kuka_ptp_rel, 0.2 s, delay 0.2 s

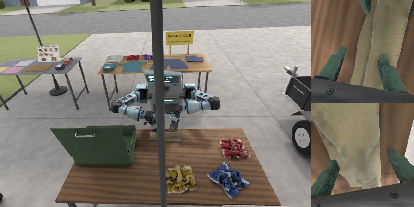R joints 132 40 -106 125 -86 55 -9, 409 -66 49, -1 40 -92, -100 -2 0, 82. L joints 138 35 -106 139 -124 61 19, 421 40 95, 46 -40 -79, -86 1 -51, 55. Torso joints 333. Base. Camera 1729 17 1265, -83 -6 -56, -5 100 -5

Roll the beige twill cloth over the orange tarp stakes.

R: PTP_REL {A1 -1.13, A2 -0.43, A3 -0.56, A4 -0.36, A5 -1.54, A6 -0.66, A7 0.38}
